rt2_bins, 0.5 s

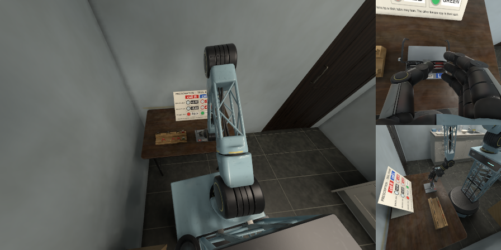R 596 -126 112, 60 -18 -78, -18 -98 8, 24, tips 0 -23 175, 30 20 177, 0 24 179, -30 19 177. Camera 14 187 1022, 61 -13 -79, -21 -98 0

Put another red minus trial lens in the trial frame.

0 129 129 141 128 128 128 213 128 128 128 128 129 129 128 128 128 128 131 128
